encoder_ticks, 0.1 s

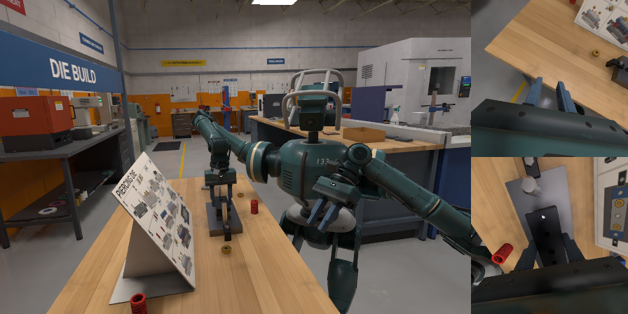R joints -16 126 32 132 -56 75 11, 313 -249 69, 1 0 -100, 66 -75 0, 50. L joints 72 45 -42 135 -107 99 47, 408 121 117, 56 -33 -76, -51 -86 -1, 29. Torso joints 266. Base. Camera 1029 275 445, -82 -52 -23, -53 85 -4
1866,3487,2410,3545,1408,2902,2177,50,2873,2554,1566,3584,826,3170,2579,29,266,0,0,2048

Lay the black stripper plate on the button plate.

1855,3485,2400,3555,1390,2885,2184,40,2873,2555,1567,3585,826,3170,2579,29,266,0,0,2048
